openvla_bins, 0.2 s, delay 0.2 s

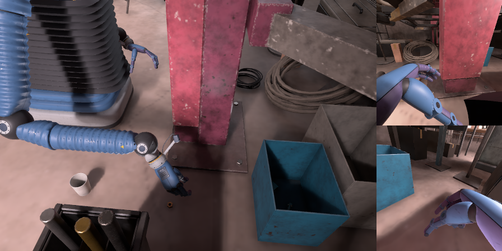R -3 229 932, 52 48 71, 25 71 -66, 25, tips 16 10 144, 15 64 142, 6 36 80, -8 32 69. L -246 -312 1344, 20 98 1, -98 20 3, 116, tips 15 27 139, 23 -111 142, 6 -111 142, -11 -112 137. Camera 1011, 0 -70 -72

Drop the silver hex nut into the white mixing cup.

102 144 146 128 133 130 44 128 128 128 128 127 127 128 128 128 128 128 128 128 128 128 128 128 128 255 128 128 128 128 128 128 128 128 128 128 128 128
